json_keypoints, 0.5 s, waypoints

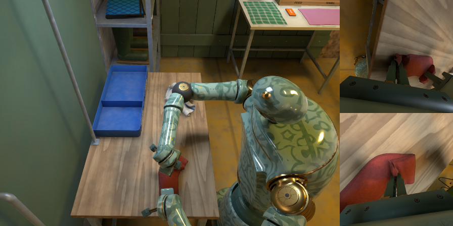R 452 -36 831, -19 -36 -92, -42 -81 40, 5. L 482 127 819, 5 -47 -88, 10 -88 47, 6. Base. Camera 474 552 1796, 0 -69 -72, -100 -1 1
{"right": {"points": [474.5, 6.8, 941.1, 457.2, -25.9, 826.3, 446.8, -46.1, 836.3]}, "left": {"points": [476.0, 182.8, 924.6, 483.4, 115.6, 824.6, 480.9, 138.3, 812.5]}, "base": [0.0, 0.0, 0.000]}

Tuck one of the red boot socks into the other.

{"right": {"points": [476.4, 10.2, 936.8, 463.1, -13.8, 817.6, 443.4, -52.7, 837.2]}, "left": {"points": [475.8, 182.8, 924.4, 483.3, 114.9, 824.8, 480.6, 139.1, 811.9]}}
